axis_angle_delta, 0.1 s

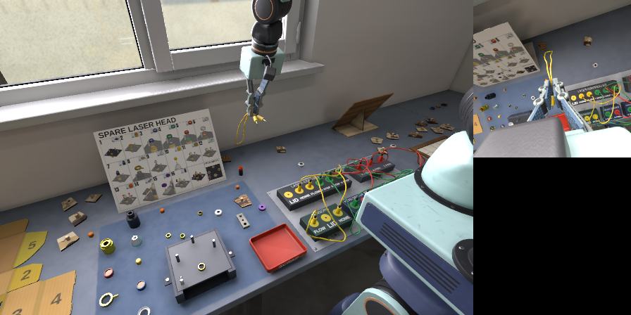R 497 191 302, 30 1 -96, -1 -100 -1, 6. Base. Camera -100 497 587, 76 -31 -57, -40 -91 -4

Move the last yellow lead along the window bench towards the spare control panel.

position: 3.2 -4.1 -2.5; rotation: -0.44 -0.10 -0.89 1.1; gripper: 0.7
base: 0.0 0.0 0.0
